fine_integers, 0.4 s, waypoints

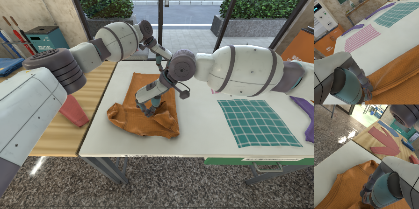R 578 37 851, 1 1 -100, 0 100 1, 0, tips 20 52 154, 30 61 154, 6 65 155. L 922 -41 841, 0 -1 -100, 0 100 -1, 0, tips 21 -49 154, 30 -64 155, 6 -61 153. Base. Head 0 48. Camera 245 0 1275, 67 0 -74, 0 -100 0
57760,3701,85120,1,31338,105,0,1967,5195,15359,3047,6077,15435,596,6451,15476,92246,-4086,84121,73,31409,-194,0,2058,-4876,15363,3020,-6403,15530,581,-6085,15345,0,0,0,26,8384

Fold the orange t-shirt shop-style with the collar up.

57680,4607,83743,-1,31312,151,0,2555,8625,13795,2793,3902,14440,685,5298,14858,92190,-3528,83385,80,31411,-194,0,2594,-8362,13793,2833,-4038,14425,670,-5229,14858,0,-1,0,33,8383
